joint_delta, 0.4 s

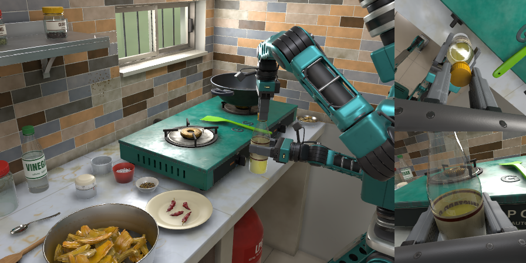R joints 0 18 -38 123 -46 -37 -126, 473 -66 901, 98 22 1, 22 -98 0, 62. L joints 129 -8 -124 69 -38 76 88, 457 -70 1017, 0 0 -100, 52 -86 0, 31. Torso joints 138. Camera -8 992 1428, 52 -76 -39, -82 -57 1

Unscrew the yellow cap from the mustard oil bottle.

R501500499501503497498497 L520486471497539491985494
